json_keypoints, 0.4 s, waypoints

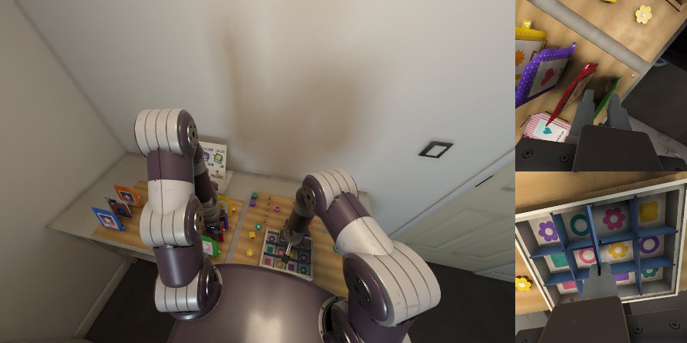R 303 -56 917, 0 0 -100, -1 -100 0, 2. L 284 246 1019, 1 0 -100, -93 -36 -1, 20. Base. Camera 19 18 1709, 65 14 -74, 21 -98 0
{"right": {"points": [302.4, -56.5, 1036.6, 302.7, -45.4, 916.6, 302.5, -67.3, 916.6]}, "left": {"points": [283.6, 245.8, 1139.4, 265.6, 238.6, 1019.3, 302.9, 253.0, 1019.5]}, "base": [0.0, 0.0, 0.000]}

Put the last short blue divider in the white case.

{"right": {"points": [301.0, -58.0, 1027.5, 300.8, -48.1, 907.5, 300.8, -68.1, 907.5]}, "left": {"points": [283.2, 245.5, 1139.5, 265.5, 238.6, 1019.3, 302.8, 252.9, 1019.7]}, "base": [0.3, 0.0, 0.001]}
